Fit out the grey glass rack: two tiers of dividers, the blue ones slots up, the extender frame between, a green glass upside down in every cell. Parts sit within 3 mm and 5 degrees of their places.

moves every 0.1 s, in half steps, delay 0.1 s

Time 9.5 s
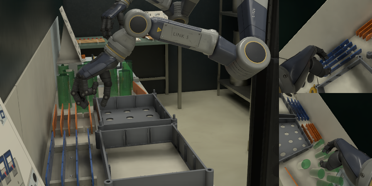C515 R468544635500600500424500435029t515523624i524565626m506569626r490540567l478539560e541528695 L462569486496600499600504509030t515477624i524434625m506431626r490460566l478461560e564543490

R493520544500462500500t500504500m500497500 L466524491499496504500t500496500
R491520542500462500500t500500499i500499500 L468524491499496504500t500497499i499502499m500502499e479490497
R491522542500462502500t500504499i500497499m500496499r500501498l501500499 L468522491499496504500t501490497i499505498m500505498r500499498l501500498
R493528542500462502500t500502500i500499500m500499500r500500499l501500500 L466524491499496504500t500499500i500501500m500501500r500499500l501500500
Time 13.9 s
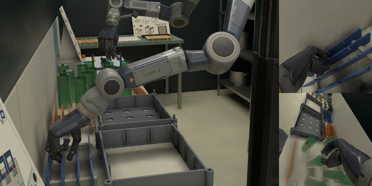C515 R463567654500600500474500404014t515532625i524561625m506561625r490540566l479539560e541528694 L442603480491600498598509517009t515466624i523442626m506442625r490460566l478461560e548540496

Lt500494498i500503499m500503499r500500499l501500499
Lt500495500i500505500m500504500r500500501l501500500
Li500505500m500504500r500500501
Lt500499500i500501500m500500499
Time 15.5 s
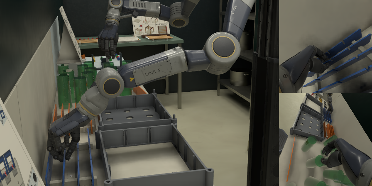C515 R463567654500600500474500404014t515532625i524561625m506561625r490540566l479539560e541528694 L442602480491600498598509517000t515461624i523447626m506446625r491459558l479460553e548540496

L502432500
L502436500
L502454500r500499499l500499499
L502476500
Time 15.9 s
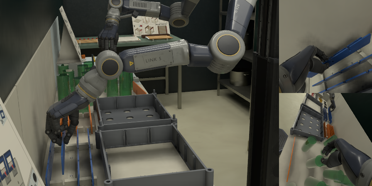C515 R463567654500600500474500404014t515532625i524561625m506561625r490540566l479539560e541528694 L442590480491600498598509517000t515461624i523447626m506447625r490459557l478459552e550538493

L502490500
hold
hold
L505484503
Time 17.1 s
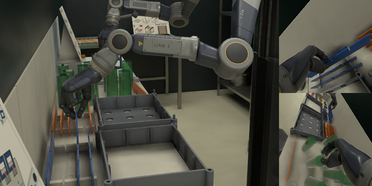C515 R463567654500600500474500404014t515532625i524561625m506561625r490540566l479539560e541528694 L450579500491600499598509517000t515461624i523447626m506447625r490458556l478458551e557545496

L540500597
L540500597502502498500
L540498595
L540498595e509514529
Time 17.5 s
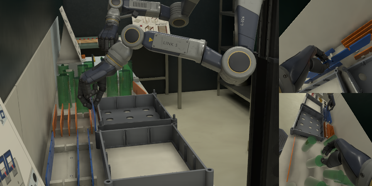C515 R463567654500600500474500404014t515532625i524561625m506561625r490540566l479539560e541528694 L458579521492600499598508517000t515461624i523447626m506447625r490458556l478458551e562551505

L540500595e506512525
L540500595502500500500e502510526
L540500595
L540500593
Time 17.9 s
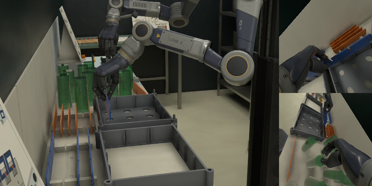C515 R463567655500600500474500404014t515532625i524561625m506561625r490540566l479539560e541528694 L467579542492600500598508517000t515461624i523447626m506447625r490458556l478458551e564554512

L537502589
L532516574
L525530551
L514536526
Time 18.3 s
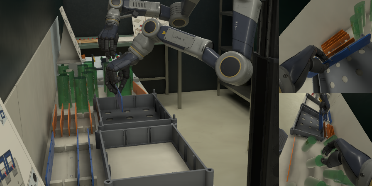C515 R463567655500600500474500404014t515532625i524561625m506561625r490540566l479539560e541528694 L474581561492600500598508517000t515461624i523447626m506447625r490458556l478458551e563555517

L508532511502502500500
L502518502
hold
hold
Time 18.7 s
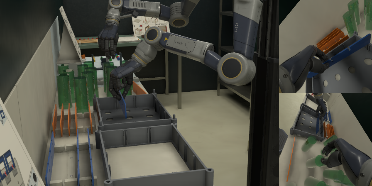C515 R463567655500600500474500404014t515532625i524561625m506561625r490540566l479539560e541528694 L476587565492600501598507516000t515461624i523447626m506447625r490458556l478458551e566556519

hold
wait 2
L503498495
hold
hold
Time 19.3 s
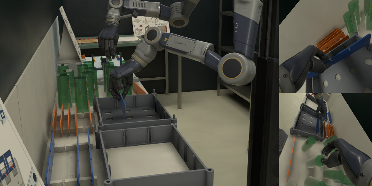C515 R463567655500600500474500404014t515532625i524561625m506561625r490540566l479539560e541528694 L476587565492600501598507516000t515461624i523447626m506447625r490458556l478458551e566556519

hold
L502500500496500501500
L502500502492498499500
L502502502492498499500
L502506500
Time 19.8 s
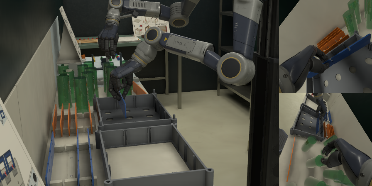C515 R463567655500600500474500404014t515532625i524561625m506561625r490540566l479539560e541528694 L476587565492600498598508516000t515461624i523447626m506447625r490458556l478458551e564556519

L502508498
L502508500e495498495
L502508502
L502506500
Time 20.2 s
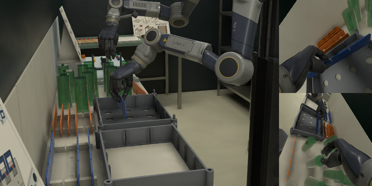C515 R463567655500600500474500404014t515532625i524561625m506561625r490540566l479539560e541528694 L476589565493600496598508516000t515461624i523447626m506447625r490458556l478458551e564556519

L502506500502500502500
L502504498506500501500
L503506495506500501500i498509496m500506497r500499500
L503508495504500501500
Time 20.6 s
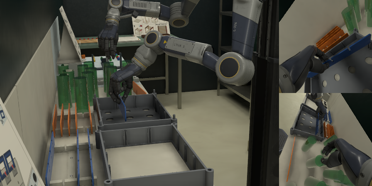C515 R463567655500600500474500404014t515532625i524561625m506561625r490540566l479539560e541528694 L476591565492600498598508517000t515461624i523447626m506447625r490458556l478458551e565556519

L503508495504500501500
L503508495
L502508498
hold
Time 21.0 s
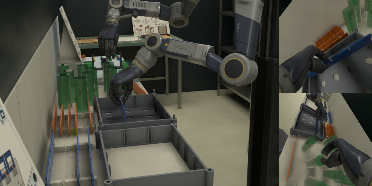C515 R463567655500600500474500404014t515532625i524561625m506561625r490540566l479539560e541528694 L476593565492600501598508517000t515461624i523447625m506447625r490457556l478458551e568557520

hold
hold
L504512499
L504528499
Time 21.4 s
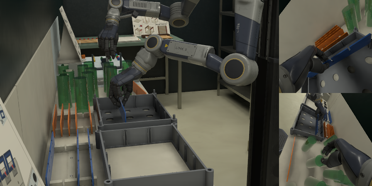C515 R463567655500600500474500404014t515532625i524561625m506561625r490540566l479539560e541528694 L476594565492600501598508517000t515461624i523447625m506447625r490457556l478458551e568557520

L504536497
L502532498
L502526500500502500500
L502518500
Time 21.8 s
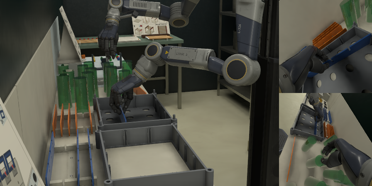C515 R463567655500600500474500404014t515532625i524561625m506561625r490540566l479539560e541528694 L476601565492600501598508517000t515461624i523447625m506447625r490457556l478458551e570557521

hold
L504502497
hold
hold
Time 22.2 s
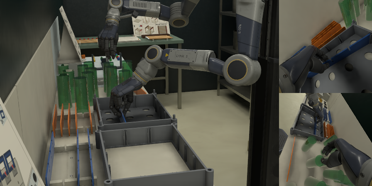C515 R463567655500600500474500404014t515532625i524561625m506561625r490540566l479539560e541528694 L476603565492600501598508516000t515461624i523447625m506447625r490457556l478458551e570558521

Lt501488496i499506497m499504498
Lt500496499i500502499m500501499
Lt500501500i500499500m500499500
Lt500502500i500498500m500498500
Lt500503500i500497500m500497500
Lt500504500i500496500m500496500
Lt500504500i500494500m500495500r500502503l501502502
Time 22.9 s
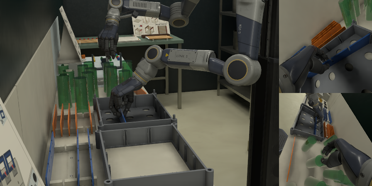C515 R463567655500600500474500404014t515532625i524561625m506561625r490540566l479539560e541528694 L476603565492600501598508516006t515464624i523443625m506443625r490457556l478458551e570558521

Lt500503500r500503504l500501503
Lm500497500r500502506l501502505
Lt500501500l500501503
Ll501502503
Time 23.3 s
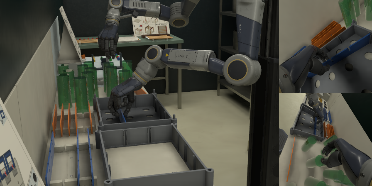C515 R463567655500600500474500404014t515532625i524561625m506561625r490540566l479539560e541528694 L476603565492600501598508516014t515467624i523438625m506439625r490460561l479460555e570558521

Lr500500502l501501503
Lr500500502
Lr500500502l500500502
L502496500r500500502
L502478498
L501456496
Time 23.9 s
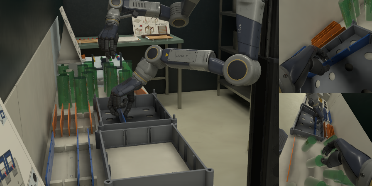C515 R463567655500600500474500404014t515532625i524561625m506561625r490540566l479539560e541528694 L476602565492600501598508516015t515468624i523438625m506438625r490460566l479461559e570558521

L498442486e484494486
L492438473
L481452448
L474472425498500500500
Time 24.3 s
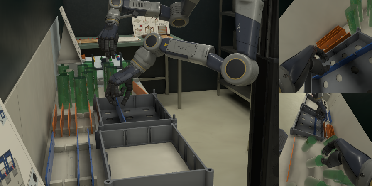C515 R463567655500600500474500404014t515532625i524561625m506561625r490540566l479539560e541528694 L474590561491600501598508516015t515468624i523438625m506438625r490460566l479461559e568557519

L469488410
L466496402
L463500399e490488465
L463500399e483484458
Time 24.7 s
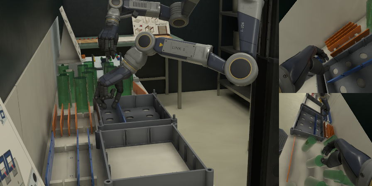C515 R463567655500600500474500404014t515532625i524561625m506561625r490540566l479539560e541528694 L466588541492600500598508516015t515468624i523438625m506438625r490460566l479461559e568556515

L465498398e481482459
L465498400e479480459
L463498401e477476459
L463498401498498500500e475472458
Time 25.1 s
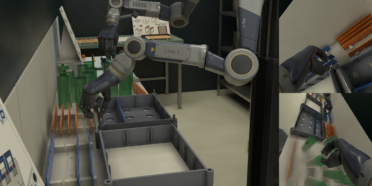C515 R463567654500600500474500404014t515532625i524561625m506561625r490540566l479539560e541528694 L458588519492600500598508516015t515468624i523438625m506438625r490460566l479461559e564552506

L465498400
L466500404
L471510422
L480520442498500502500
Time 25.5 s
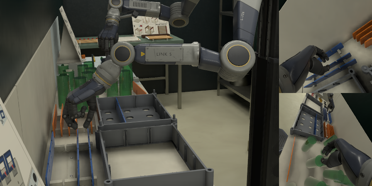C515 R463567654500600500474500404014t515532625i524561625m506561625r490540566l479539560e541528694 L450589499492600499598508517015t515468624i523438625m506438625r490460566l479461559e558546497

L490528465
L497530484
L502520498
hold
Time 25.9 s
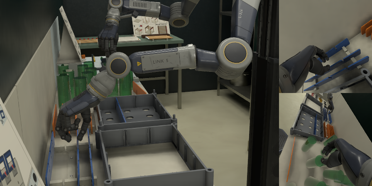C515 R463567654500600500474500404014t515532625i524561625m506561625r490540566l479539560e541528694 L447595492491600498598509516015t515468624i523438625m506438625r490460566l479461559e556544496

hold
hold
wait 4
L506512501
L510524500
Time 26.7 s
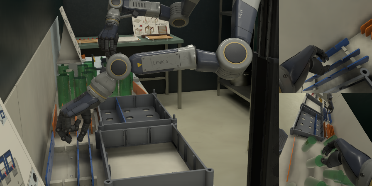C515 R463567654500600500474500404014t515532625i524561625m506561625r490540566l479539560e541528694 L447595492491600498598509516015t515468624i523438625m506438625r490460566l479461559e556544496

L508528501
L504526499
L504524499
L504518499
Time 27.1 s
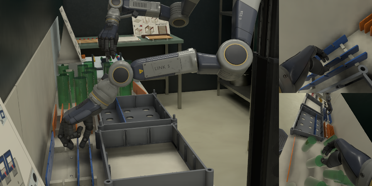C515 R463567654500600500474500404014t515532625i524561625m506561625r490540566l479539560e541528694 L448601492491600498598509516015t515468624i523438625m506438625r490460566l479461559e557545497

L502510502
hold
L502498500
Lt500497500i500503500m500503500
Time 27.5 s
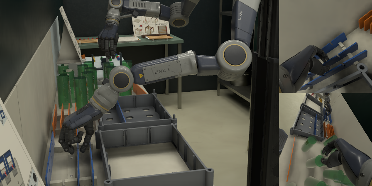C515 R463567654500600500474500404014t515532625i524561625m506561625r490540566l479539560e541528694 L448604493491600498598509516015t515468624i523438625m506438625r490460566l479461559e556545498

Li500504500
Lt500497500i500504500m500504500
Lt501500500i501500500m500499500
Lt501494498i500502499m500502499r500500499l500499499
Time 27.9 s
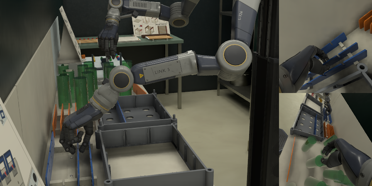C515 R463567654500600500474500404014t515532625i524561625m506561625r490540566l479539560e541528694 L448603492491600498598509516009t515465624i523442625m506441625r490460566l479461559e557545498

Lt501500500i500501500m500500501r499500500l500500501
Lt500495498i499504499m500503499r500500499l500500499
Lt500490497i499506498m500505498r500500497l500500497
Lt501487496i499507498m500507497l501500497
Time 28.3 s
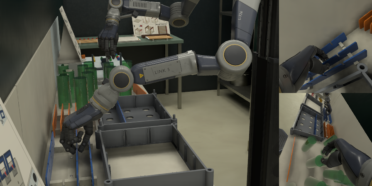C515 R463567654500600500474500404014t515532625i524561625m506561625r490540566l479539560e541528694 L448603492491600498598509516004t516462623i523444625m506442625r490460565l479461559e557545498

Li499506498r500500497l501499497
Li499507498r500500497l501499498
Lt501489496m499506498l501499498
Lr500500497l500500498
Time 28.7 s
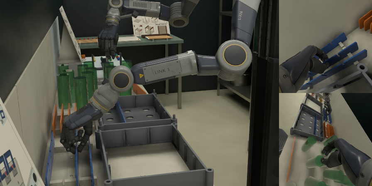C515 R463567654500600500474500404014t515532625i524561625m506561625r490540566l479539560e541528694 L448603492491600498598509516000t516459623i523445625m507444624r490460561l479460555e557545498

Li498508497l500500498
Lt501488495r500499497l500500498
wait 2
L502484500m500506497r500499499l500499499
L502464500e500492488
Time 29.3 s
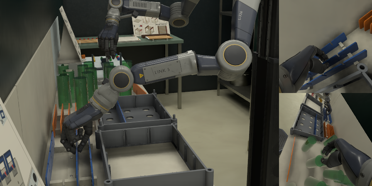C515 R463567654500600500474500404014t515532625i524561625m506561625r490540566l479539560e541528694 L448603492491600498598509516000t516459623i523445625m506445624r490459557l479460552e557545498

L502444500e499490482
L504432499r499499499l500499500
L502438500
L502454498
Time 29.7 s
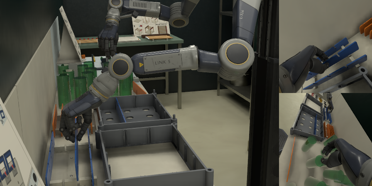C515 R463567654500600500474500404014t515532625i524561625m506561625r490540566l479539560e541528694 L448593493491600498598509516000t516459623i523445625m507445624r490458556l478459551e557544495

L502476500
hold
hold
hold
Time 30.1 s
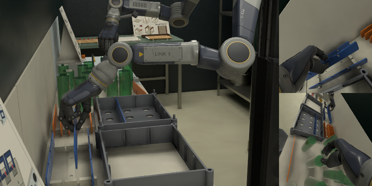C515 R463567654500600500474500404014t515532625i524561625m506561625r490540566l479539560e541528694 L448587492491600498598509517000t516459623i523445625m507445624r490458556l478458551e557543494

L505482503
L508466509
L516462526
L526468546
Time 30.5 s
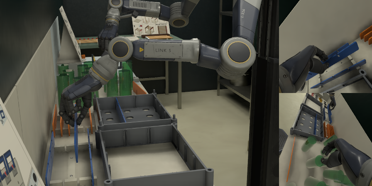C515 R463567654500600500474500404014t515532625i524561625m506561625r490540566l479539560e541528694 L449582494491600498598509517000t516459623i523445625m507445624r490458556l478458551e557543494

L538482571
L547494588e530528534
L550500597498500500500e531530540
L551500599e530530544
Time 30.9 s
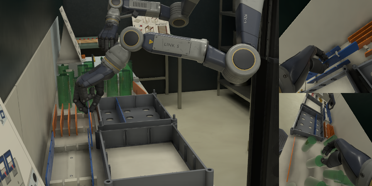C515 R463567654500600500474500404014t515532625i524561625m506561625r490540566l479539560e541528694 L457579510491600498598510517000t516459623i523445625m507445624r490458556l478458551e562548499

L553500599498500500500e528528546
L552500597e526524546
L550500595500500500500e524520547
L550498595500500500500e522516545
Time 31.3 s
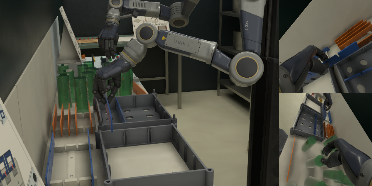C515 R463567654500600500474500404014t515532625i524561625m506561625r490540566l479539560e541528694 L468579532490599497598510517000t516459623i523445625m507445624r490458556l478458551e569554510

L552498597e519512539
L552500597498500500500e513510532
L552500595e506506525
L552500595498500502500e494502515
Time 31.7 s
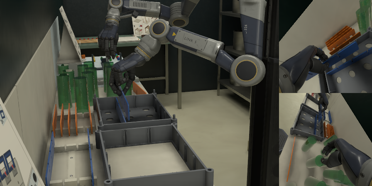C515 R463567655500600500474500404014t515532625i524561625m506561625r490540566l479539560e541528694 L479579553489599496598511517000t516459623i523445625m507445624r490458556l478458551e574558519

L550500595t502488496r500499500
L549502591
L541516574500500500500
L531530554
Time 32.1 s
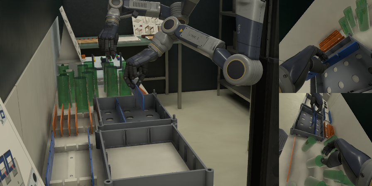C515 R463567655500600500474500404014t515532625i524561625m506561625r490540566l479539560e541528694 L490580573488599495598513517000t516460623i523445625m507445624r490457556l478458551e571558522

L519536531
L510534513
L504520501
L504506497
